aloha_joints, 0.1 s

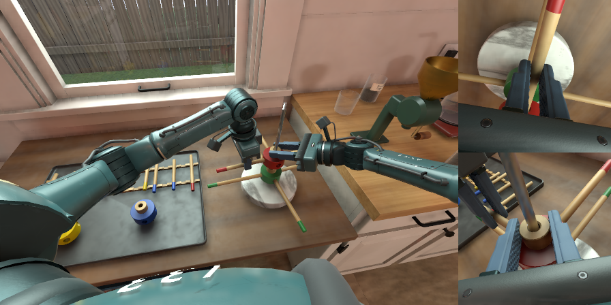R joints 78 17 -112 59 6 37 -110, 571 60 174, 11 93 -34, 99 -11 0, 30. L joints 51 25 -50 88 53 -97 -7, 515 131 144, 9 -10 -99, 79 62 1, 11. Torso joints 480. Base. Head 21 45. Camera 103 29 610, 66 25 -71, 36 -93 0
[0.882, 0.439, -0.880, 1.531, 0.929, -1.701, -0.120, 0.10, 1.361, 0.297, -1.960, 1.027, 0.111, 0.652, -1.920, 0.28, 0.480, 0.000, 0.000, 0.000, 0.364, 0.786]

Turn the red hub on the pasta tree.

[0.886, 0.427, -0.875, 1.524, 0.930, -1.675, -0.128, 0.00, 1.350, 0.273, -1.970, 1.007, 0.108, 0.659, -1.912, 0.18, 0.479, 0.000, 0.000, 0.000, 0.361, 0.785]
